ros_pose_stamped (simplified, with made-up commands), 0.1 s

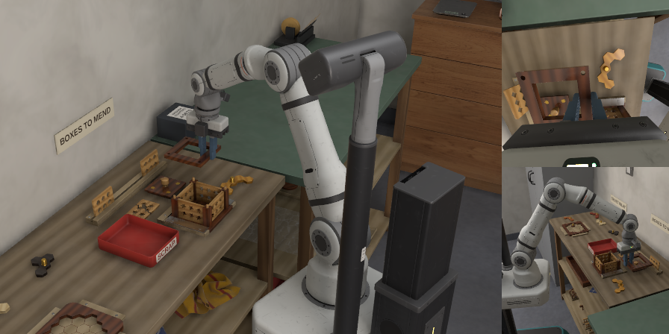R 595 -93 107, 1 0 -100, -96 -29 -1, 20. Base. Camera -743 1175 1167, 58 -63 -51, -73 -68 1
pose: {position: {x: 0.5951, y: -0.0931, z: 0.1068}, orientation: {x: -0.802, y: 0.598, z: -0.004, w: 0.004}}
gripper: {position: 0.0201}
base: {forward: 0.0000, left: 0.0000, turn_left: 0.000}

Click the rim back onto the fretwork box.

pose: {position: {x: 0.5517, y: -0.0607, z: 0.1121}, orientation: {x: -0.802, y: 0.598, z: -0.001, w: 0.004}}
gripper: {position: 0.0000}
base: {forward: -0.0001, left: 0.0000, turn_left: 0.000}
